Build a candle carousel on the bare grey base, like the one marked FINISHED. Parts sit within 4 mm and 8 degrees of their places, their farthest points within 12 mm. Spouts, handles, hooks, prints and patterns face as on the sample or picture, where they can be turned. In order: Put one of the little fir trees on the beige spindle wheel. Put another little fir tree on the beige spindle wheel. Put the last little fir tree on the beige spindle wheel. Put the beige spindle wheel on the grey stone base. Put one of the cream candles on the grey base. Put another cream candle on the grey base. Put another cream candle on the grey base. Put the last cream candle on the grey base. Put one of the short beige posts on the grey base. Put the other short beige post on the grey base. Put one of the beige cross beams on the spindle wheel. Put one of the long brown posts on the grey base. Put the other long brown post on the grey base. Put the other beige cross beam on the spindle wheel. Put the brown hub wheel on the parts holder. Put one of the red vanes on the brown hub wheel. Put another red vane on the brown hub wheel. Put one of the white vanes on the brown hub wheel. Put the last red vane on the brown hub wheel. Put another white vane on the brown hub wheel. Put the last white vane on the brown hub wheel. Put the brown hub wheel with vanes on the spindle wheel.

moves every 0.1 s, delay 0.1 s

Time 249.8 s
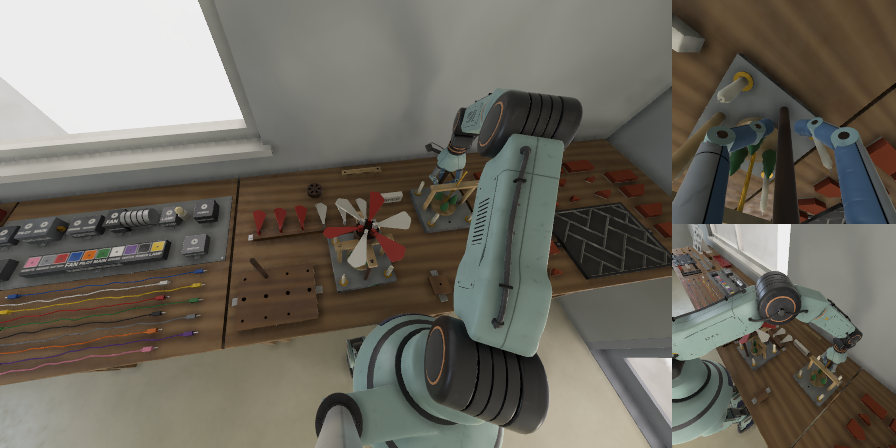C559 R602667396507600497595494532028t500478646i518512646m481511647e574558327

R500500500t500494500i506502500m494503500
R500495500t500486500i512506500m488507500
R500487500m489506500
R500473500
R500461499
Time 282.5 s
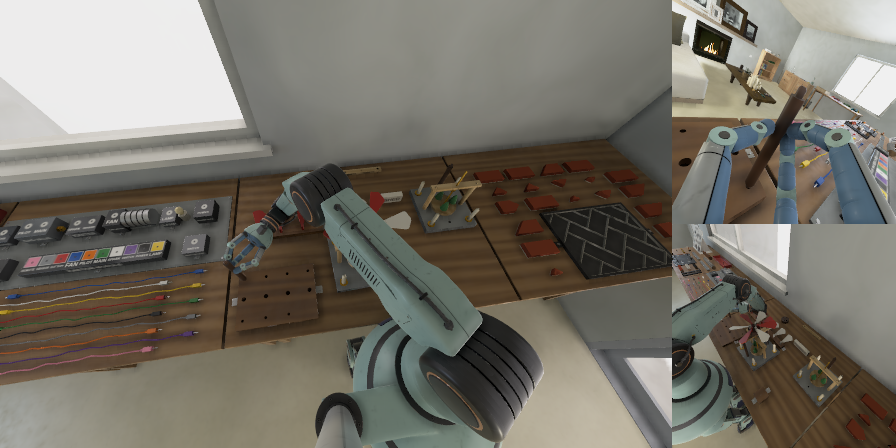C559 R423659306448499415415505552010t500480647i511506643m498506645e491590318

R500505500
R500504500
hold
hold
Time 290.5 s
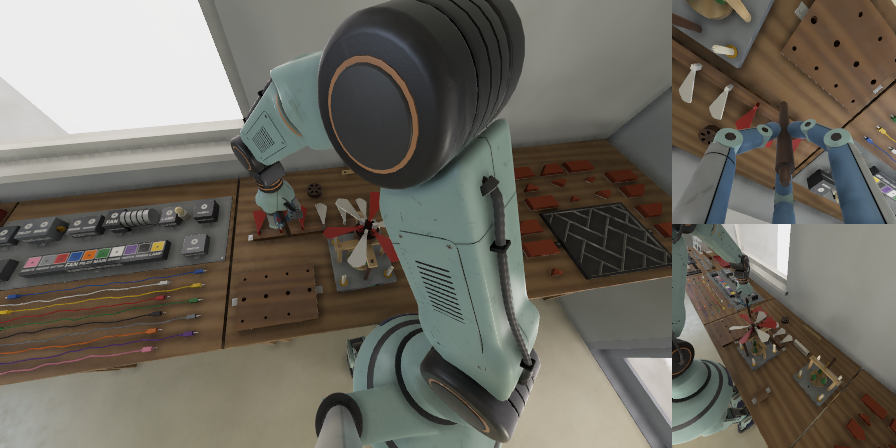C559 R464636338500600500403500478011t500487645i512507645m488507645e515520288

R541487529500515499500
R542488528500515499500
R542488527500515500500
R543488525500515500500
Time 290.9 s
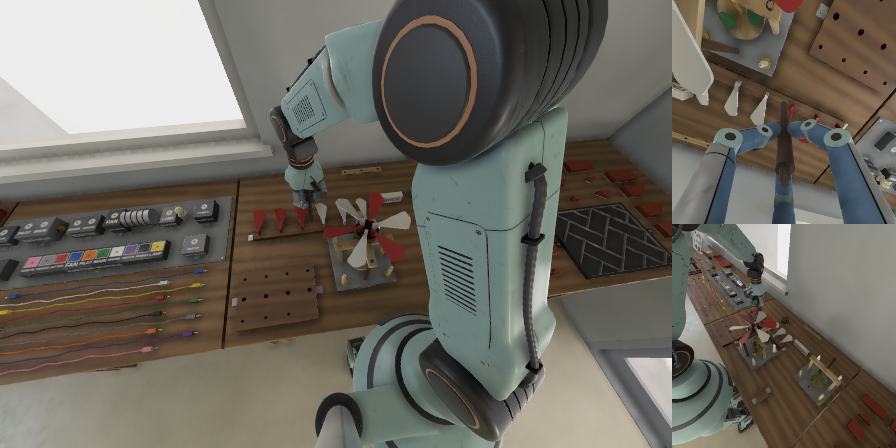C559 R481631349500600500400500497011t500487645i512507645m488507645e522518290

R544489523500516499500
R545490521501516499500
R547491519501517499500
R548492515500516499500
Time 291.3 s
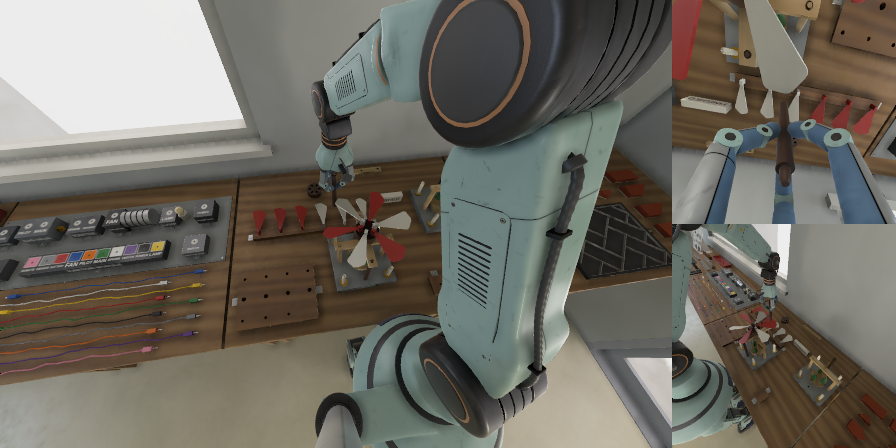C559 R500626359500600500402500521011t500487645i512507645m488507645e531517291

R550493513500516500500
R550495509500516500500
R551497506500517499500
R551498503500516499500
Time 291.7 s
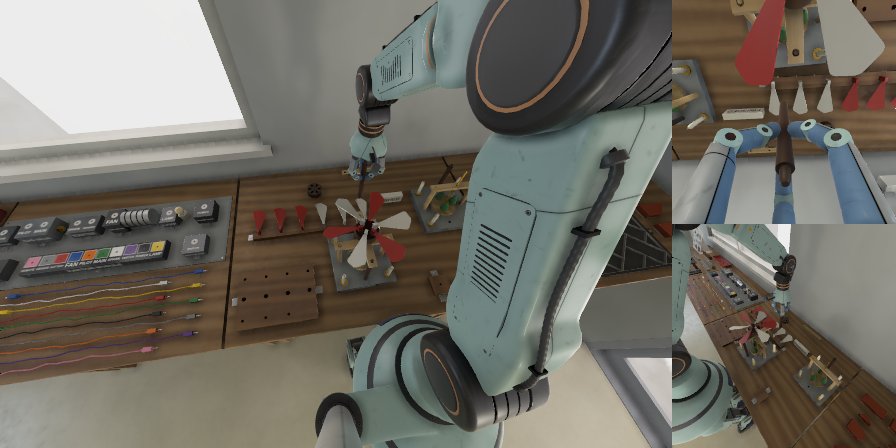C559 R524623365500600500412500547011t500487645i512507645m488507645e541515291

R551499500501516499500
R551501498501516499500
R552502497500515500500
R552503496499514500500
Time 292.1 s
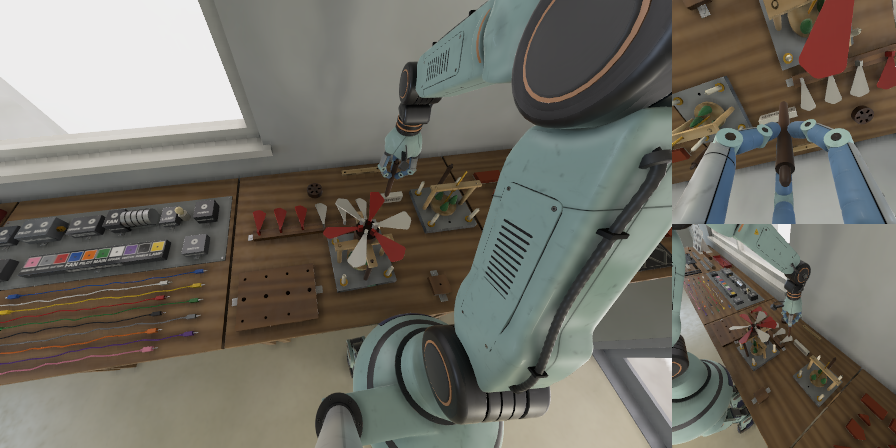C559 R547623365500600500426500567011t500487645i512507645m488507645e549514290

R551503495500514499500
R551504495500514499500
R551505495500513499500
R551508495500513499500
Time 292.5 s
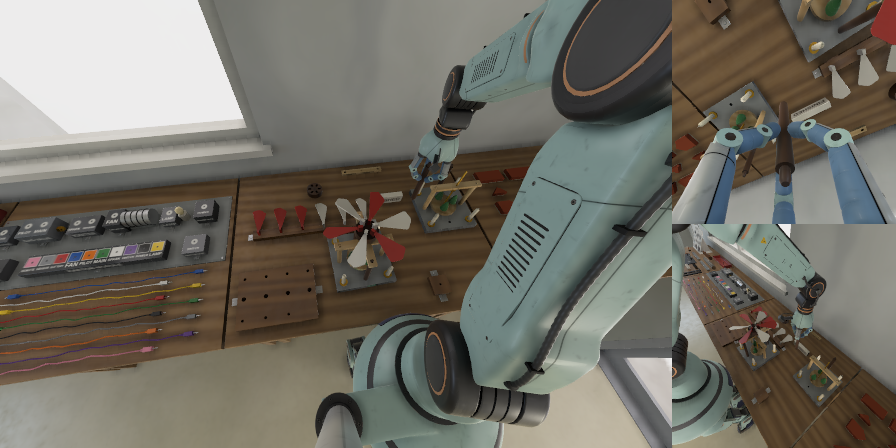C559 R570625363500600500441500581011t500487645i512507645m488507645e557514290

R550510495500512499500
R550513495500511499500
R548517495500510500500
R545524496500509500500
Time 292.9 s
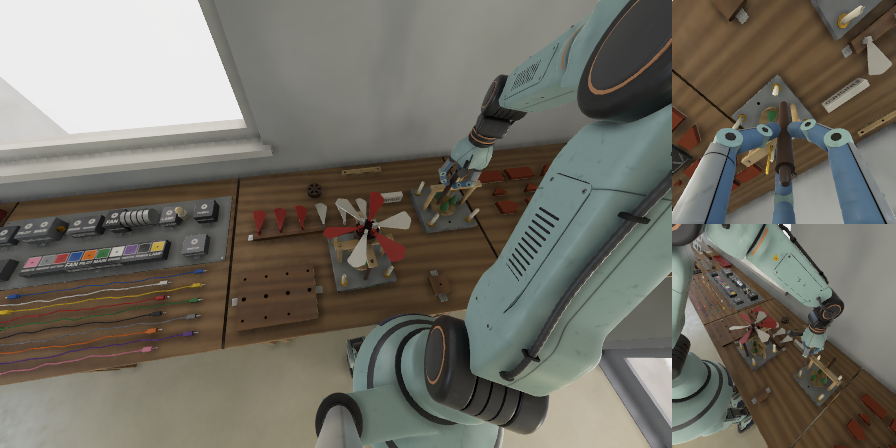C559 R591630360500600500456500590011t500487645i512507645m488507645e566518294

R540530497500507499500
R529536497500506499500
R517538498500505499500
R508531499500503499500
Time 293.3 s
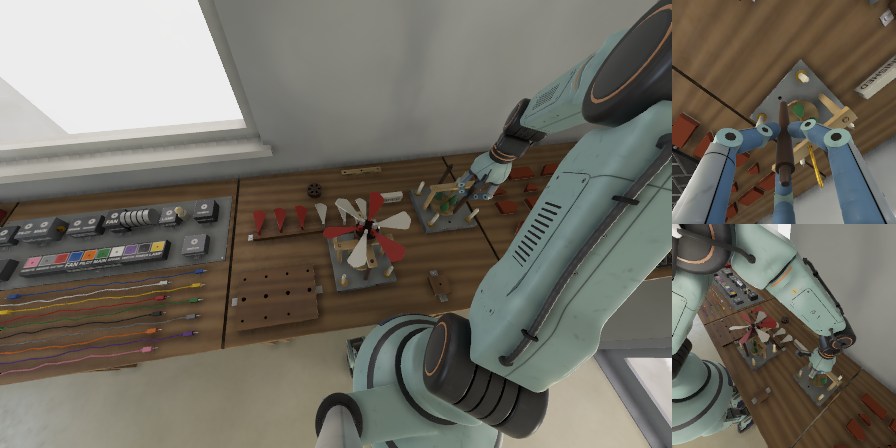C559 R606644359500600500466500594011t500487645i512507645m488507645e575525301

R503519500
R500509500
hold
hold
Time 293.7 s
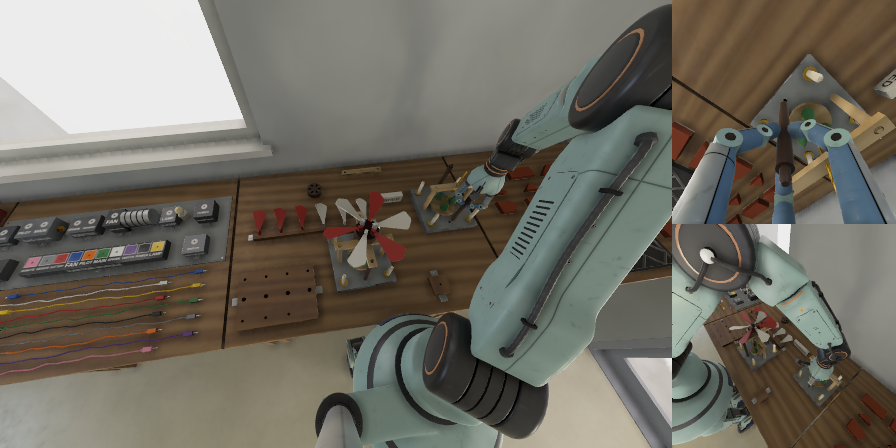C559 R608651358500600500467500595011t500487645i512507645m488507645e576528303

hold
R500503501
R499506502
R499506502
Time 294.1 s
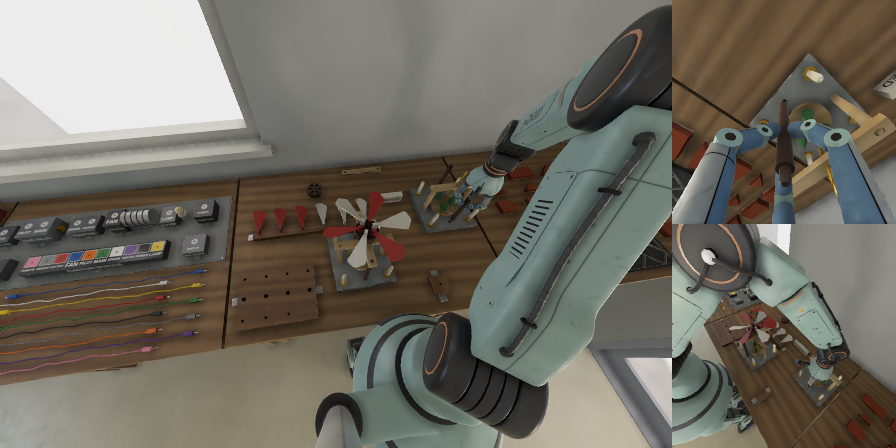C559 R608652359500600500467500595011t500487645i512507645m488507645e576528303

R500505501
R500503500
hold
hold
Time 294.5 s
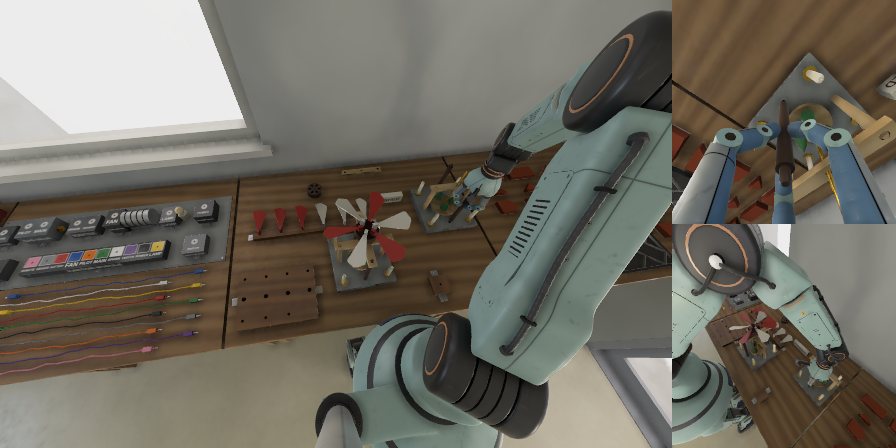C559 R607654359500600500467500595011t500487645i512507645m488507645e577529305

R499501500
hold
R500502499
R500503499
R500503500
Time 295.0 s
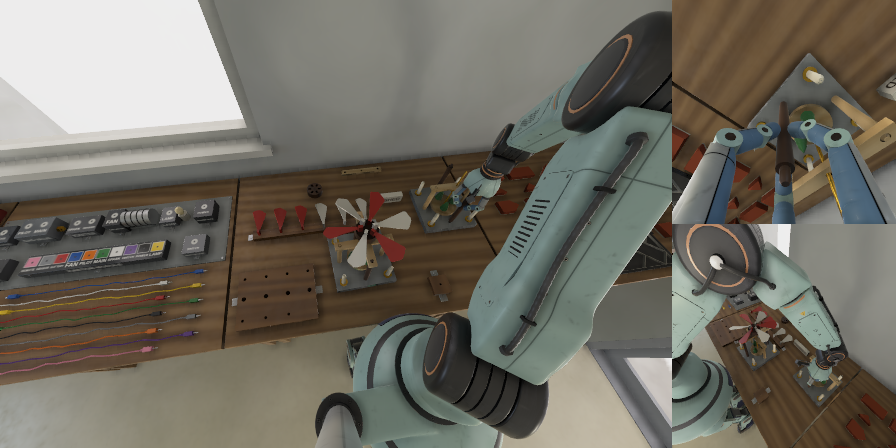C559 R607655359500600500467500595011t500487645i512507645m488507645e577529305

R500503500
R500502500
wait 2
R500502500
R501503500
hold
R501504500
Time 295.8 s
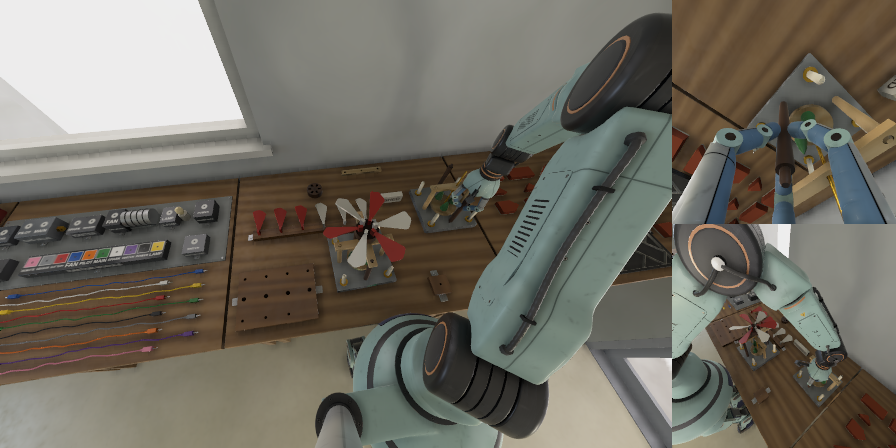C559 R607655359500600500467500595011t500487645i512507645m488507645e577530305

hold
hold
hold
R500505500
R500507500
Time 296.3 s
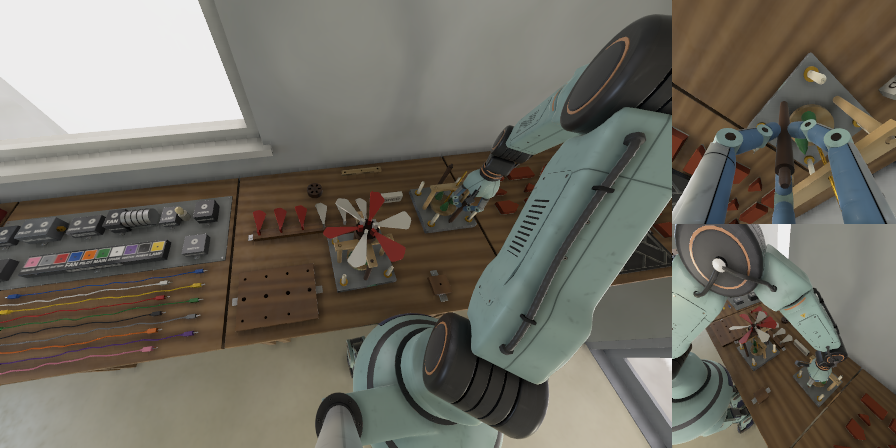C559 R608656359500600500467500595011t500487645i512507645m488507645e577530306

R500508500
R500508499
R500509499
R500510500
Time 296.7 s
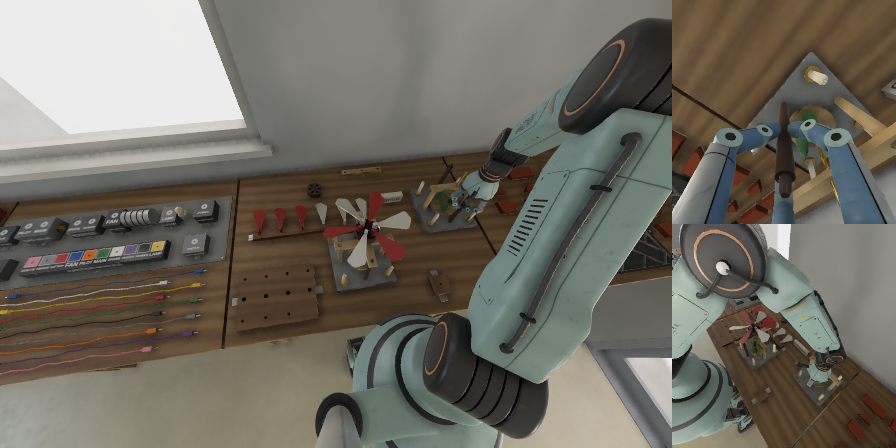C559 R608658359501600500467500595011t500487645i512507645m488506645e578531306

R500511500m510496495
R500510500
R500509500
R500509500
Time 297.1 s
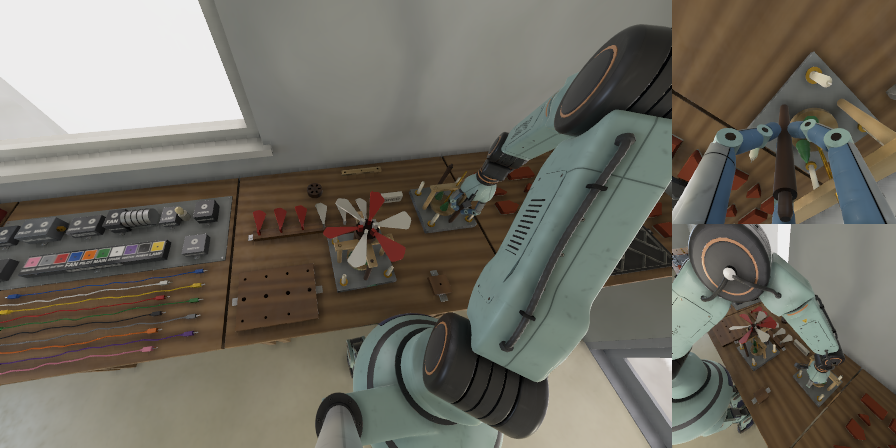C559 R608660359500600500467500595011t500487645i512507645m488507645e578532307

hold
hold
hold
R500506500
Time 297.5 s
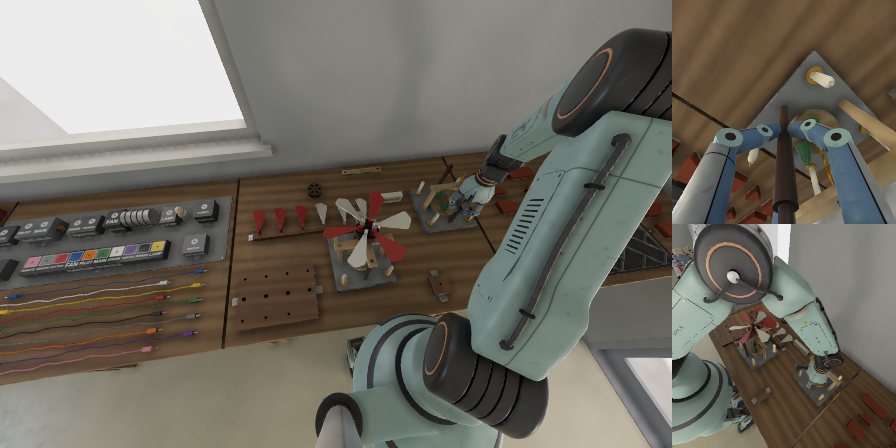C559 R608662359500600500467500595011t500487645i512507645m488507645e579533308

R500509500
R500510500
R500509500
R500509500i490496495m509494496
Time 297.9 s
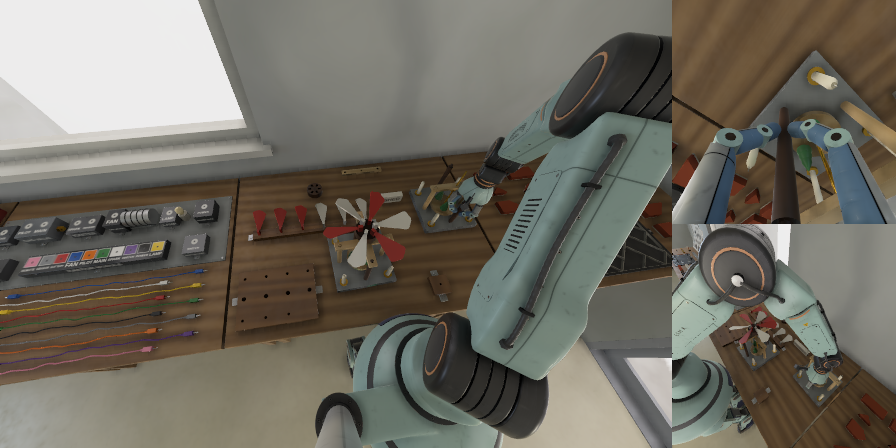C559 R608664359500600500467500595011t500487645i512507645m488507645e579535309

R500508500
R500508500
R500509499500501500500
R500510500
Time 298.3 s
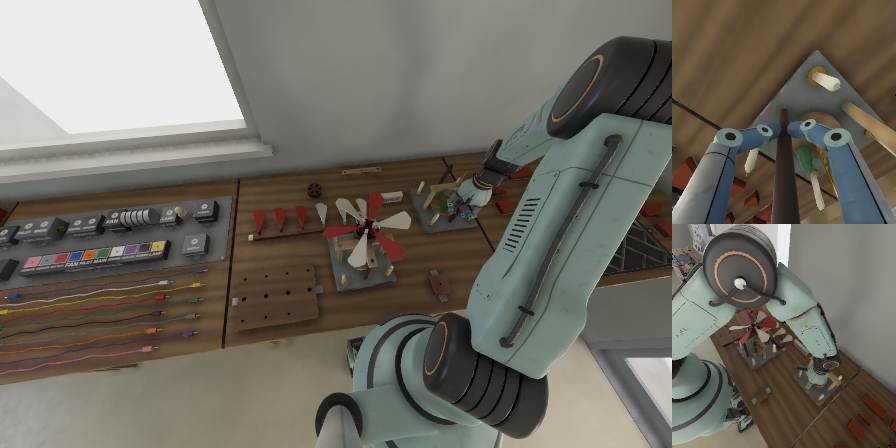C559 R608666359500600500468500595011t500487645i512507645m488507645e580535310

R500510500
R500509500
R500509500
Ri490497496m509493495
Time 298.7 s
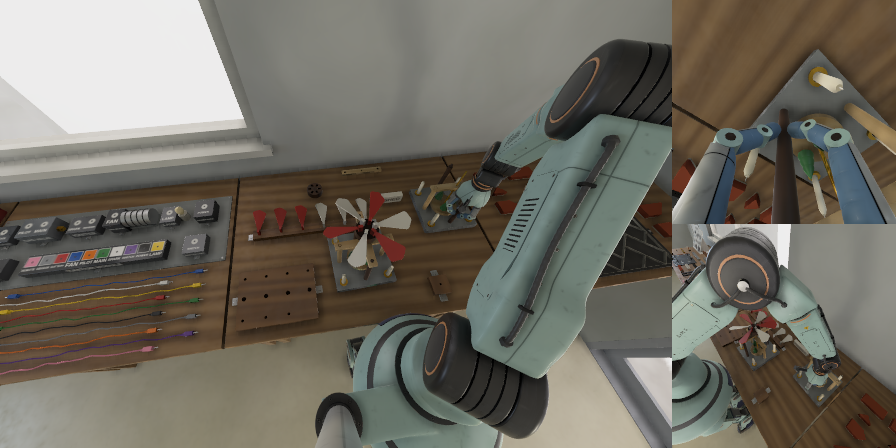C559 R608667359500600500468500595011t500487645i512507645m488507645e580536311

Ri491495495m510494494
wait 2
R500504500t500503499i495498498m505497498
R500501500t500501500i499500500m500500501
Rt500498500i502501500m498501500
Rt500496500i503502500m497502500
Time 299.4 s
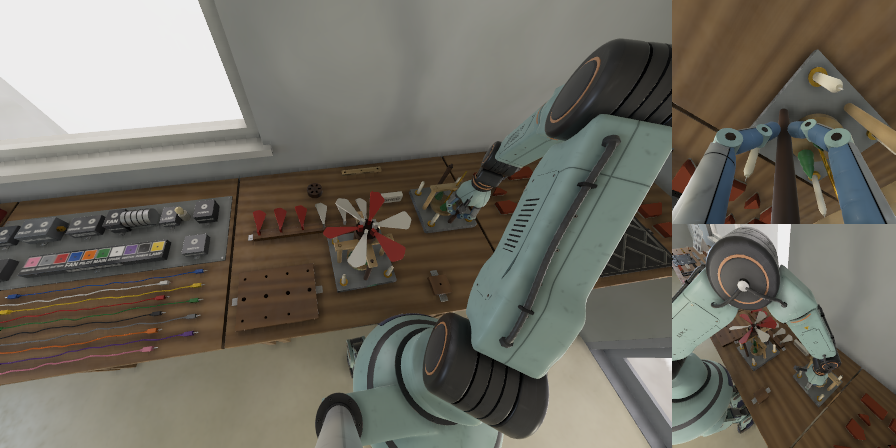C559 R607667359500600500468500595013t500486646i512507645m487508646e580536310

Rt500496500i504502500m496502500
Ri503502500m497502500
Rt500496500i503502501m497501500
Rm498501500
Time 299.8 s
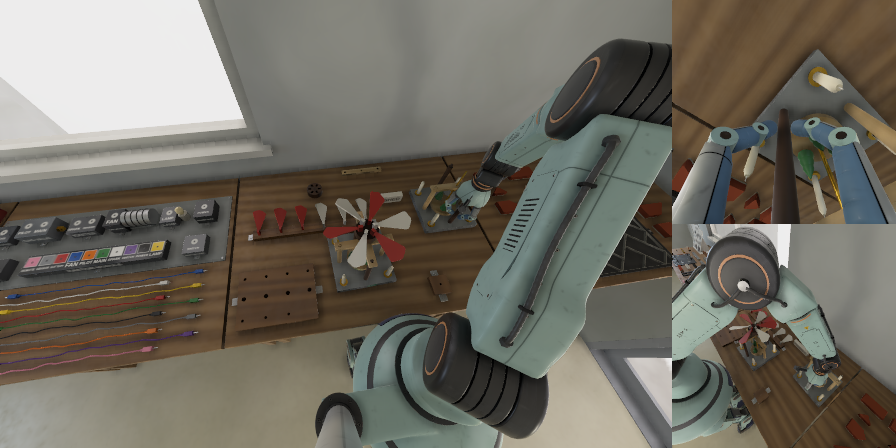C559 R607667359500600500468500595022t500482646i516509645m483510646e580536310

R500501500t500492500i506504501m494503500
R500495499t500486501i512507501m488507501
R500487499
R500473500
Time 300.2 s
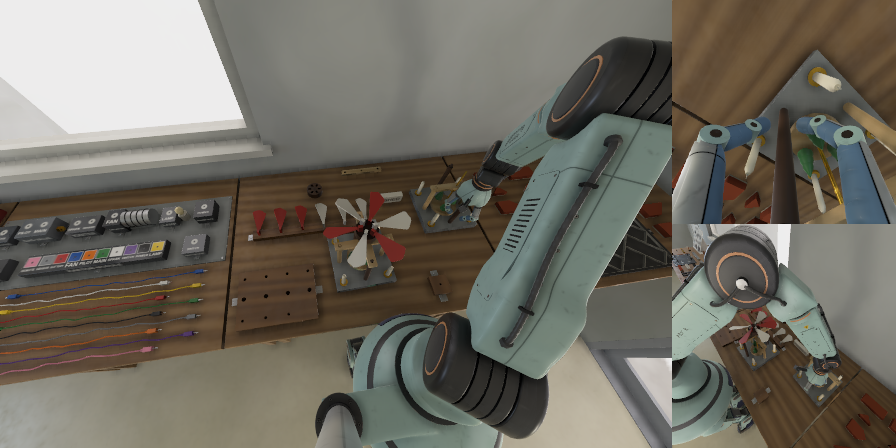C559 R607665359500600500468500595040t500471646i524514646m476514646e579535310

R500462500m497502500
R500456499
R500457499
R499466499
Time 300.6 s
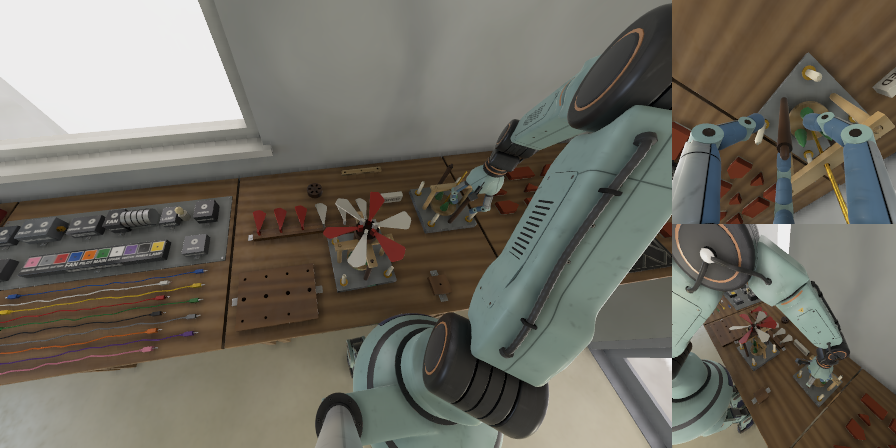C559 R608647359501600500468500595051t500466647i529517647m471517647e575525301

R498476500
R491483502
R480486503501500501500
R466485506
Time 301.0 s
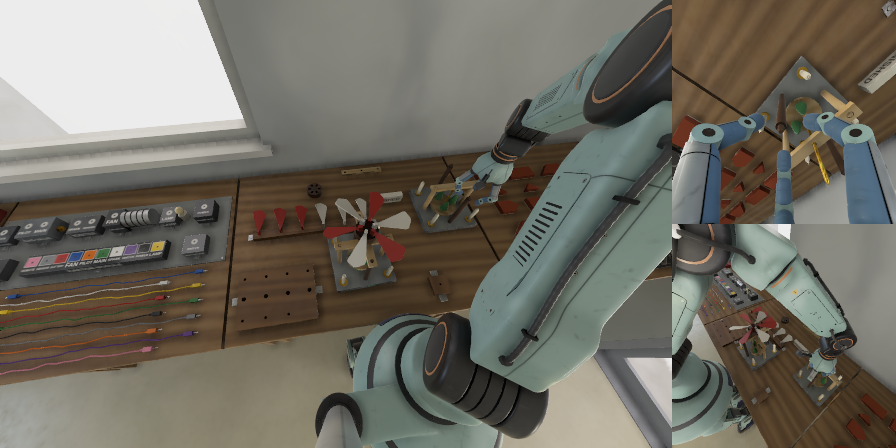C559 R603638359500600501468499595051t500466647i529517647m471517647e571521297

R455485510502501500500
R450490517502502500500
R450498524503503501500
R455510531503503502500
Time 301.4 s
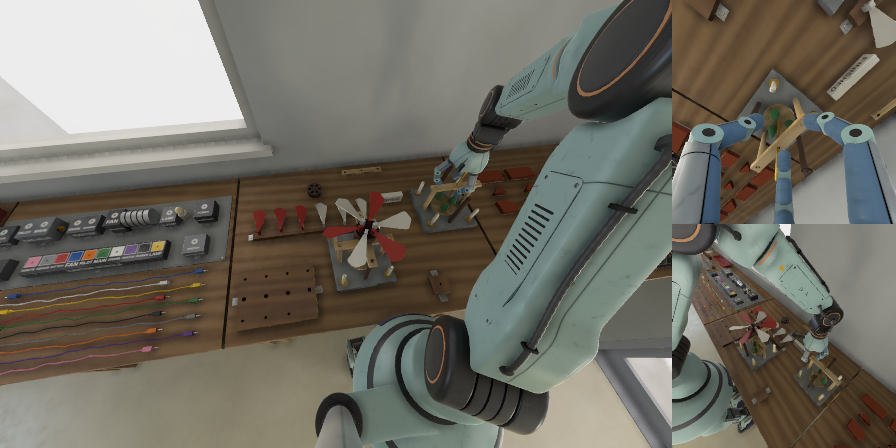C559 R583634367500600504471496596051t500466647i529517647m471517647e562518296

R461519536503503502500
R466525539504503501500
R468528541505503501500
R470529541505503502500
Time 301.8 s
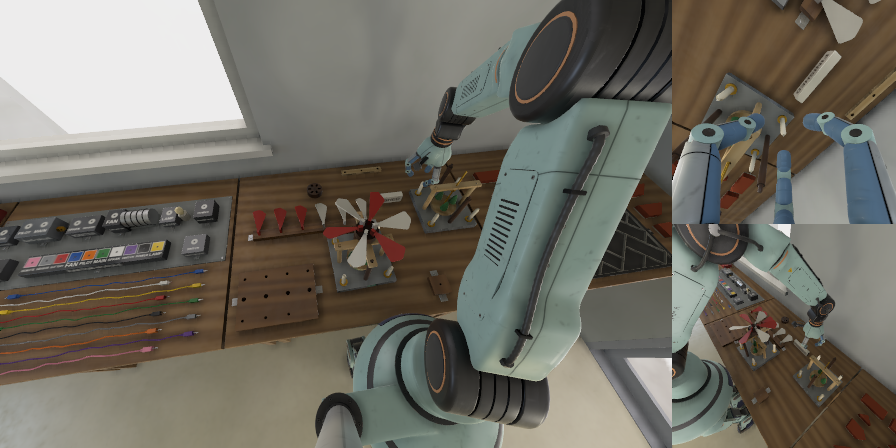C559 R567643383500600509475491597051t500466647i529517647m471517647e557527308

R470529541505503502500
R469528541505503502500
R468527541505503501500
R467526540505503501500
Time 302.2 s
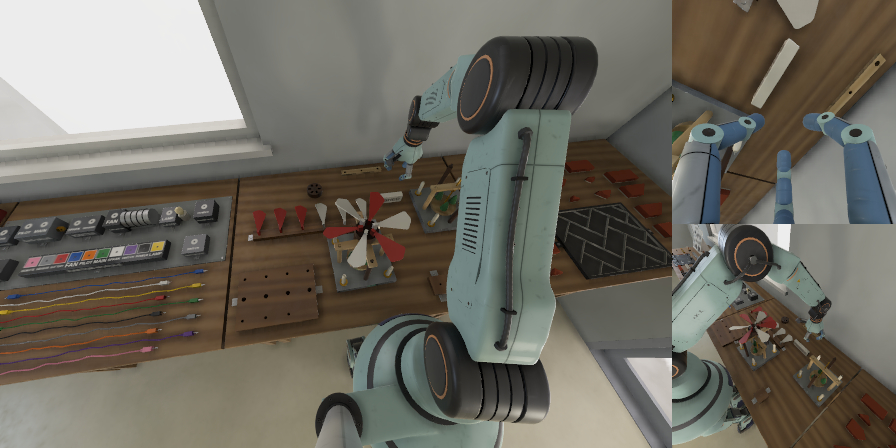C559 R553655401498599515480485597051t500466647i529517647m471517647e551541320

R465525540504503501500
R465524539504503501500
R465524539504502501500
R467522536503502501500
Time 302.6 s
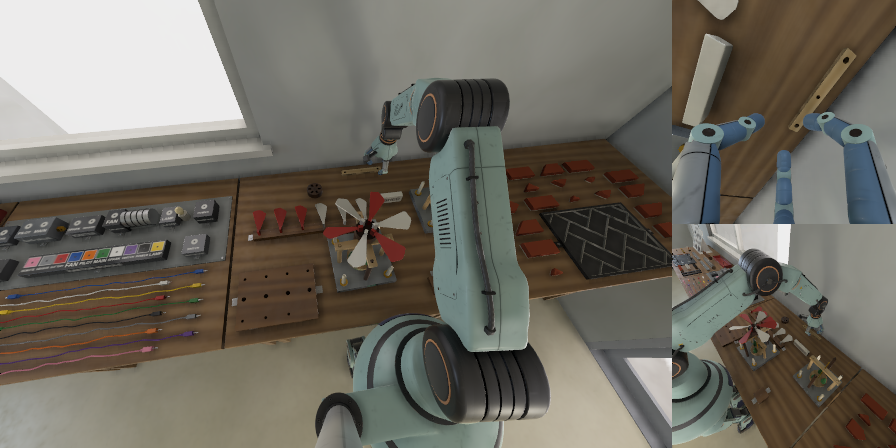C559 R540665415498598519484481597051t500466647i529517647m471517647e546553328

R471519530503501501500
R479515522
R488510514
R495505506
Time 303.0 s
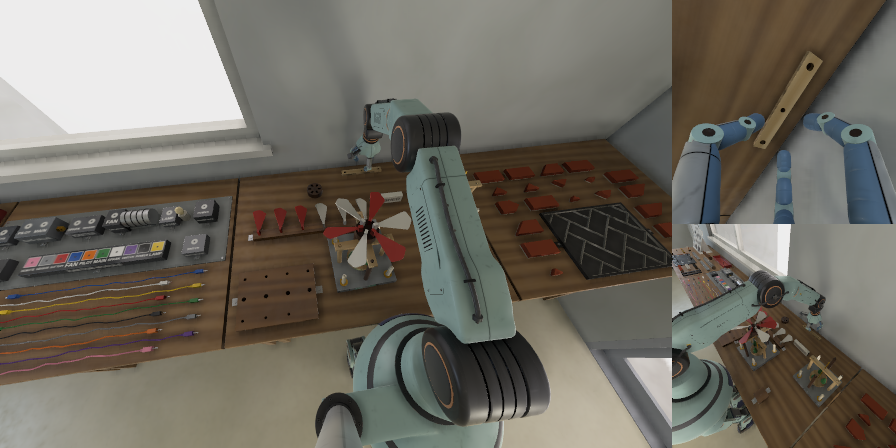C559 R528672427497598522485478596051t500466647i529517647m471517647e539573335

hold
R501500500
hold
R501501500500501500500
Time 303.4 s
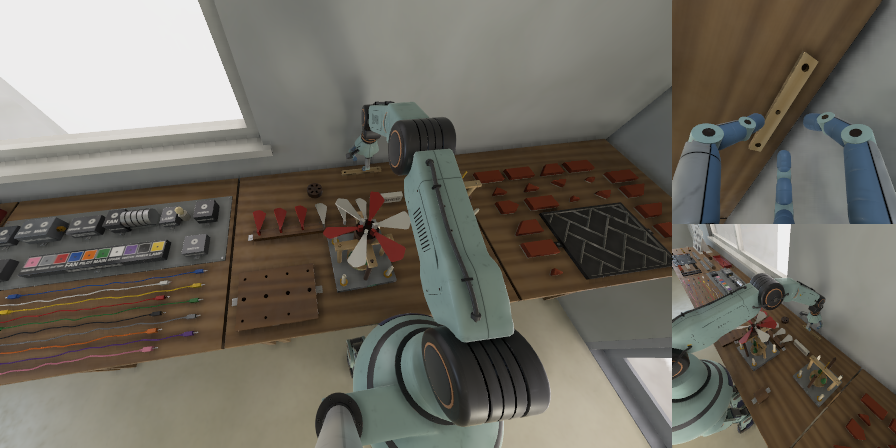C559 R528673428497597522485477596051t500466647i529517647m471517647e539573335

R500506500
R500512501500501501500
R500520504
R500525505
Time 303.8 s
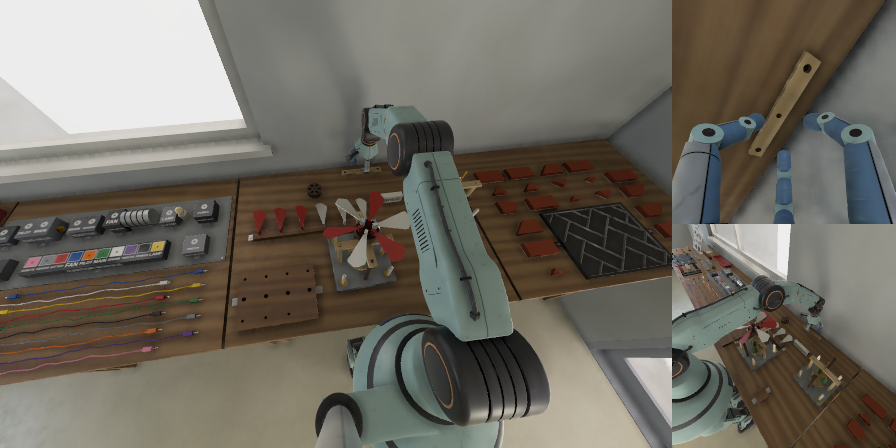C559 R528678429497597522487477597051t500466647i529517647m471517647e539578336

R499522502
R500514498499500500500
R501507492496500499500
R502503486492500499500
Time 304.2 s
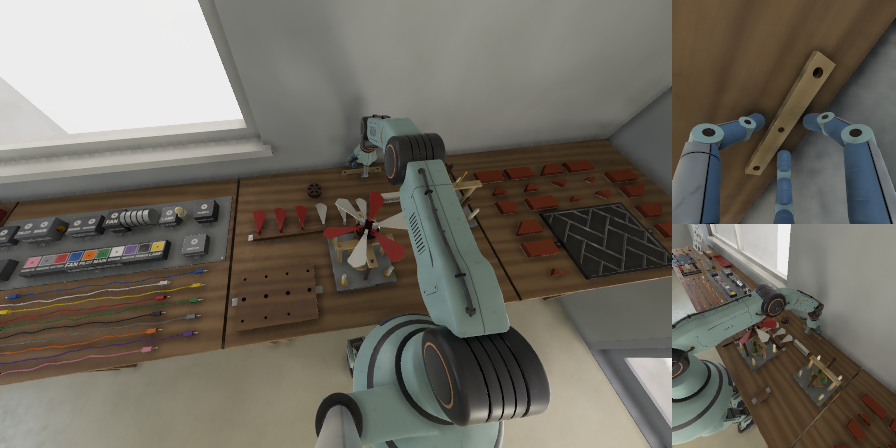C559 R528684428497598520487480597051t500467646i529517647m471517647e539584337

R502503483490500499500
R503502483489500499500
R503503483489500498500
R502504484491500499500
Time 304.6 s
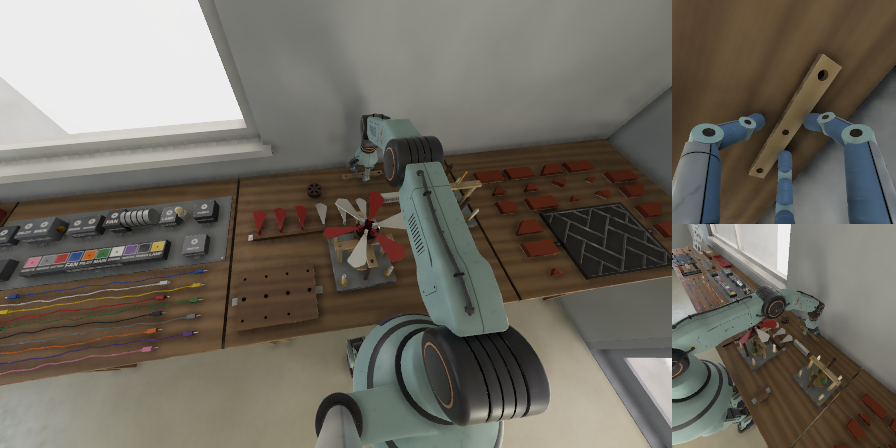C559 R529685420499600505487495599052t500466647i529518647m471519646e539586338

R501505489495500499500m499498500
R501506496i501499500m499497500
R500503500499500500500
Rm501500500
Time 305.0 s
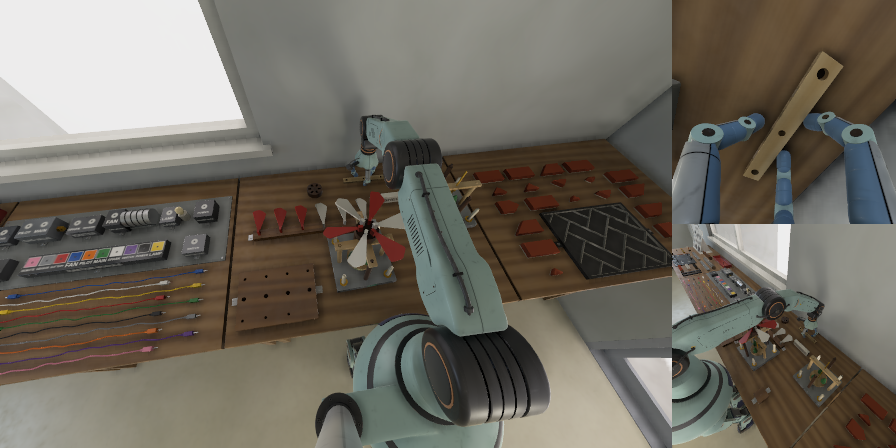C559 R529686417500600501487499599052t500466647i529517647m470517646e539587338

Rm501501500
hold
Rt500505500i496498500m504498500
hold
Rt500505500i496498500
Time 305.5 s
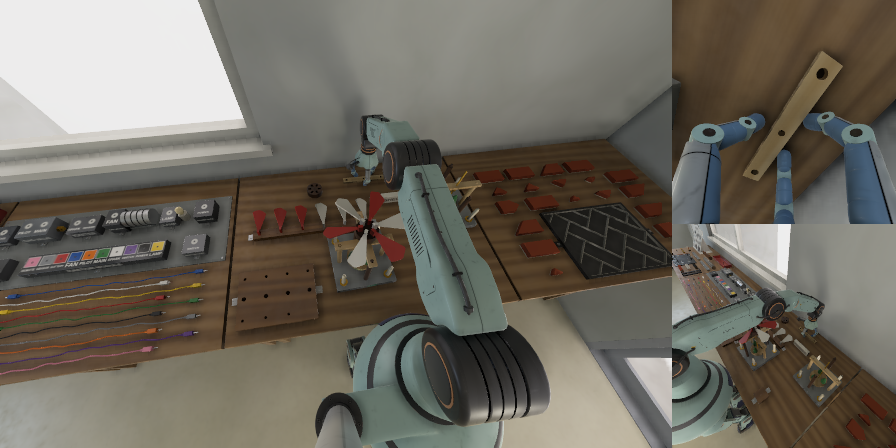C559 R529686417500600500487500599047t500469647i527516647m473516646e539588338

Rt500505500i496498500m504497500
Rt500505500i496498500m504498500
Rt500505500i496498500m504498500
Rt500505500i496497500m504498500
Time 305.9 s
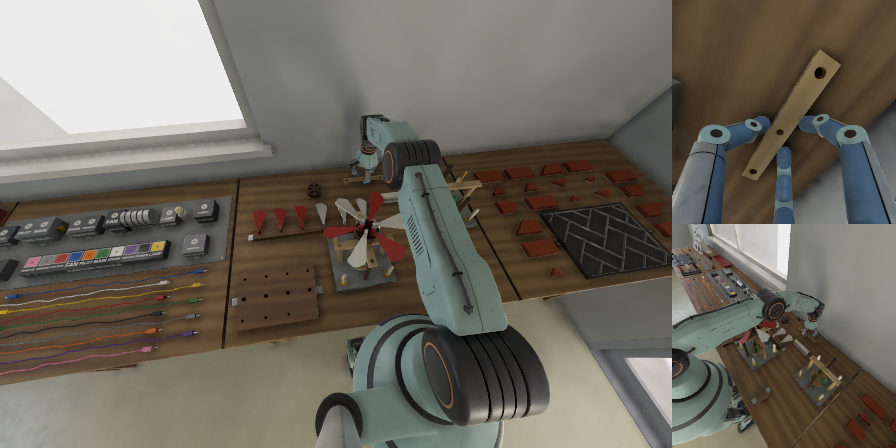C559 R529686417500600500487500599037t500474647i523514647m477514646e539588338

Rt500505500i496497500m504497500
Rt500501500i496497500m504497500
Rt500500499i495497500m499500500
Ri495496500
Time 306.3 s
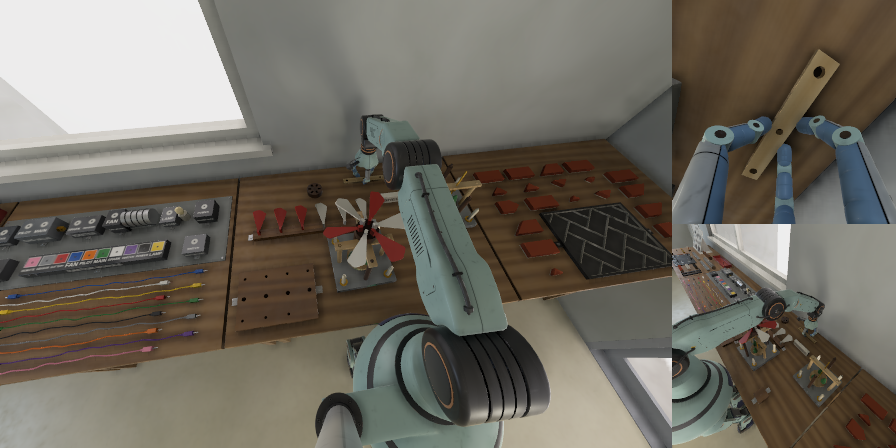C559 R529686417500600500487500599032t500475647i520512647m480512647e539588338

Ri495496499
Rt500504499i497497498m503497499
Rt500508498i494496497m508495497
Ri495496497
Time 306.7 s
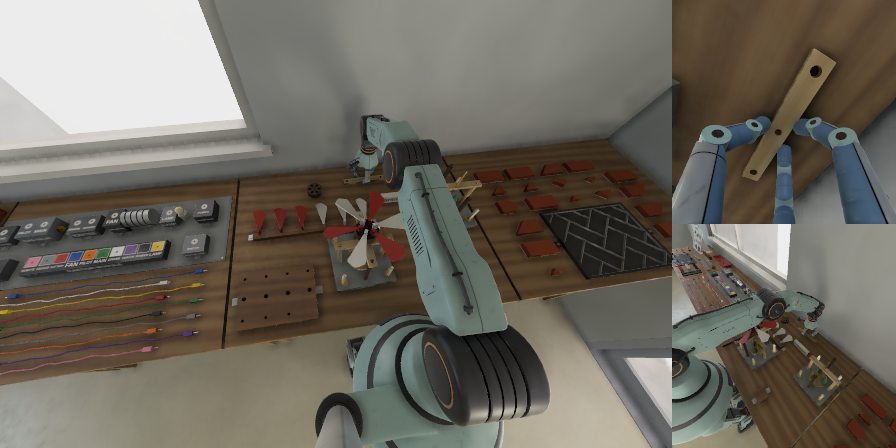C559 R529686417500600500487500599029t500475647i517511646m480512646e539588338

Rt500506498i496496498m505496498
Ri498495498m501496499
Rt500506498
hold
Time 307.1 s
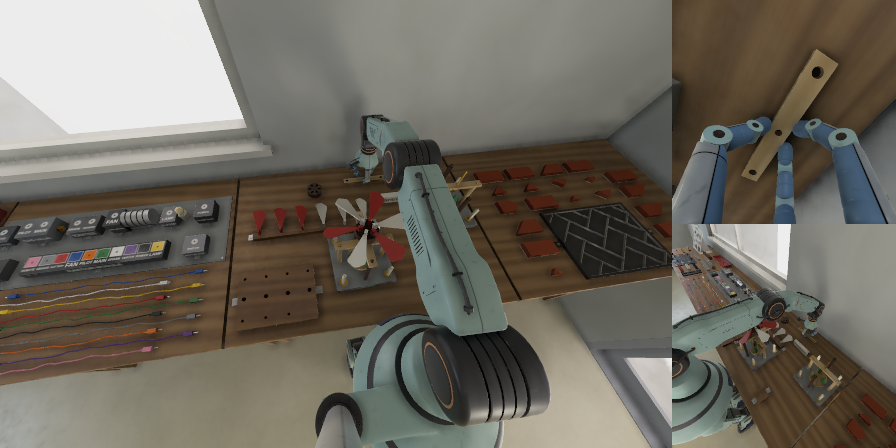C559 R529686417500600500487500599027t500475647i515511646m483511645e539588338

hold
R500497499i499494499
R501492498
R507486495500502500500m500496500
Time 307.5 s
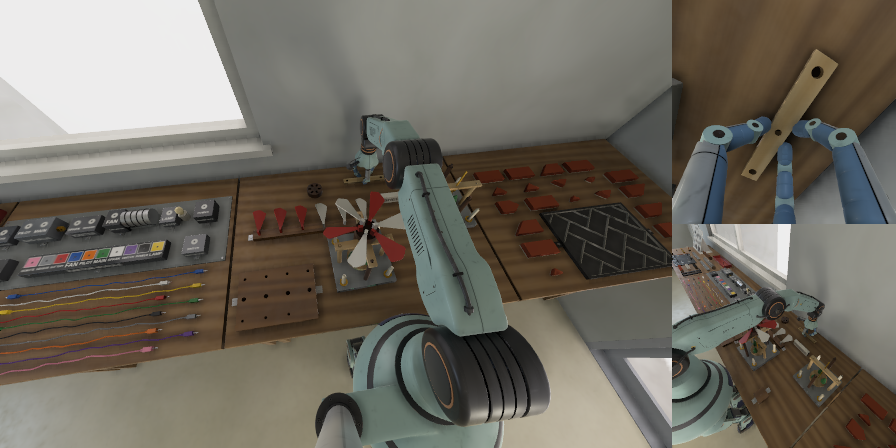C559 R529685417500600500487500599027t500475647i516510646m483511645e539587337

R514482492500505500500
R523475488500508500500
R530468485500512501500
R535463482499517501500
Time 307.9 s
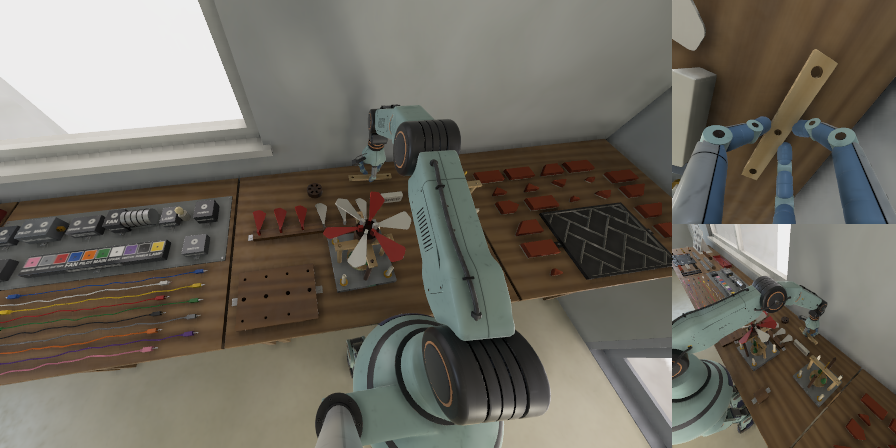C559 R539674412499600501499499600027t500475647i516510646m483511646e544569334

R536462481499520501500
R536461482499523500500i500495498m499495499
R536461482499525500500
R536462482499527501500
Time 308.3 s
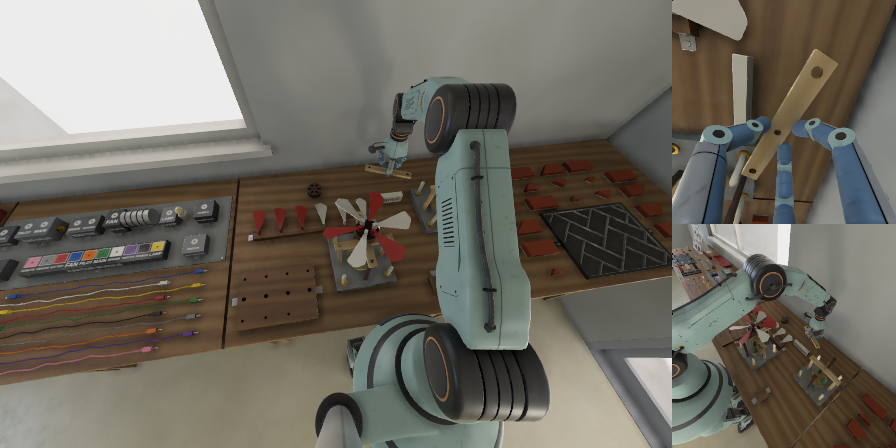C559 R554657404499600501532500595027t500474647i516510646m483510646e552551327

R536461482499528501500i496497498m504498498
R536462482498528501500
R537462482498529501500
R538465481498528501500
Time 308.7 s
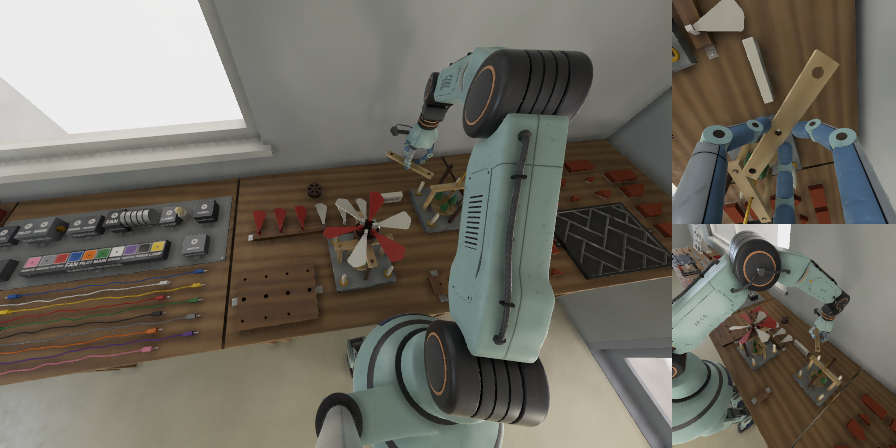C559 R570641397497600500569502573026t500475647i514511645m484511645e559539318

R540468480499528500500
R543473478499526500500
R545477476498525501500i498495499m501496499
R547484475498522501500
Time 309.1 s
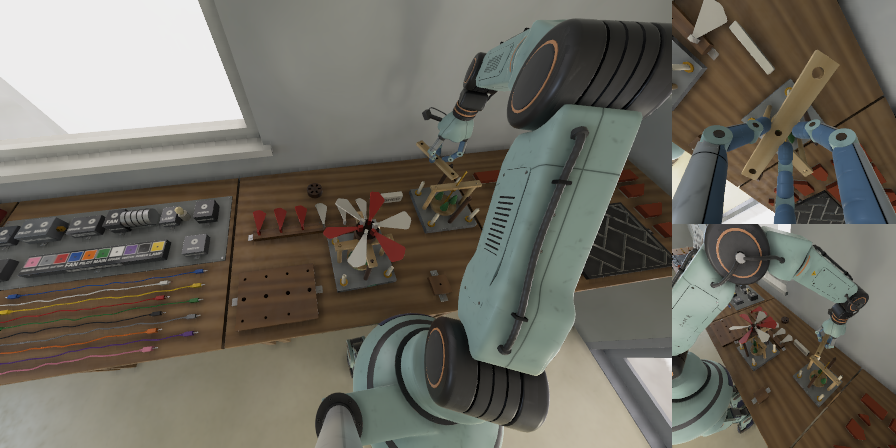C559 R589628387496600500592504540026t500475647i514511645m484511645e567531310

R547490475499519500500
R543495476499515500500
R537498479499511500500
R526501486499507500500
